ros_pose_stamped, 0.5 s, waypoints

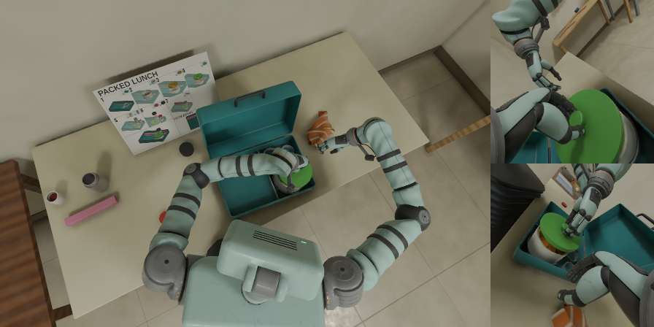R 541 -278 911, 0 0 -100, 0 100 0, 24, tips 13 21 105, 17 57 106, 3 58 105. L 459 -153 914, 0 2 -100, -54 84 2, 21, tips 12 -23 104, 17 -58 105, 3 -55 105. Base. Camera 158 59 1823, 32 -2 -95, 6 -100 5
right_pose: {position: {x: 0.5411, y: -0.2776, z: 0.9106}, orientation: {x: 0.000, y: -1.000, z: -0.001, w: 0.000}}
right_gripper: {position: 0.0238}
right_thumb: {thumb_x: 0.0130, thumb_y: 0.0211, thumb_z: 0.1045}
right_index: {index_x: 0.0174, index_y: 0.0574, index_z: 0.1055}
right_middle: {middle_x: 0.0033, middle_y: 0.0577, middle_z: 0.1054}
left_pose: {position: {x: 0.4589, y: -0.1535, z: 0.9144}, orientation: {x: 0.282, y: -0.959, z: -0.009, w: 0.000}}
left_gripper: {position: 0.0207}
left_thumb: {thumb_x: 0.0119, thumb_y: -0.0233, thumb_z: 0.1040}
left_index: {index_x: 0.0167, index_y: -0.0579, index_z: 0.1051}
left_middle: {middle_x: 0.0028, middle_y: -0.0554, middle_z: 0.1048}
base: {forward: 0.0000, left: 0.0000, turn_left: 0.000}

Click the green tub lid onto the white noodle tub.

right_pose: {position: {x: 0.5411, y: -0.2767, z: 0.9113}, orientation: {x: -0.002, y: -1.000, z: 0.001, w: -0.001}}
right_gripper: {position: 0.0244}
right_thumb: {thumb_x: 0.0131, thumb_y: 0.0210, thumb_z: 0.1046}
right_index: {index_x: 0.0174, index_y: 0.0575, index_z: 0.1056}
right_middle: {middle_x: 0.0033, middle_y: 0.0576, middle_z: 0.1054}
left_pose: {position: {x: 0.4600, y: -0.1560, z: 0.9078}, orientation: {x: 0.282, y: -0.959, z: -0.004, w: 0.000}}
left_gripper: {position: 0.0065}
left_thumb: {thumb_x: 0.0138, thumb_y: -0.0443, thumb_z: 0.0970}
left_index: {index_x: 0.0167, index_y: -0.0429, index_z: 0.1001}
left_middle: {middle_x: 0.0038, middle_y: -0.0483, middle_z: 0.1018}
base: {forward: 0.0001, left: 0.0002, turn_left: -0.001}
